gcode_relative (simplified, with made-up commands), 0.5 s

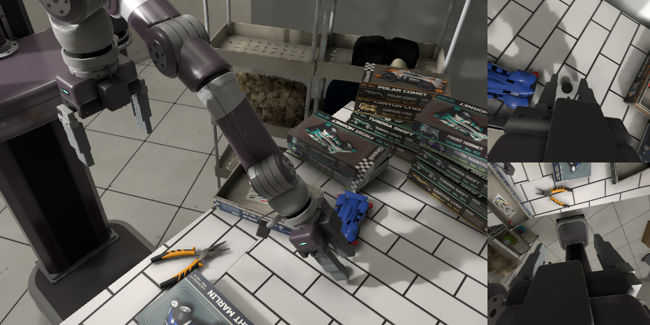R 414 -10 283, 0 0 -100, 0 -100 0, 94. L 723 207 30, 60 23 -77, 36 -93 0, 42. Camera 893 -230 670, -51 54 -67, 73 68 -1

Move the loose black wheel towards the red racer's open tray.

T2 G91 G1 X0.2 Y0.2 Z-6.3
